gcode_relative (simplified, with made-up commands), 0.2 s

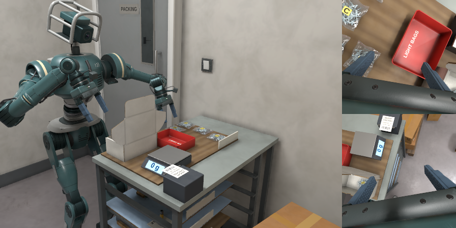R 511 -198 293, 45 23 -86, 47 -88 1, 110. L 420 309 126, 43 7 -90, 26 -96 4, 108. Base. Camera 1453 -785 664, -65 69 -32, 73 69 2

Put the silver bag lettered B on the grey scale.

T2 G91 G1 X-0.3 Y25.6 Z-9.1 A-0.3 B0.9 C8.2 S107.7
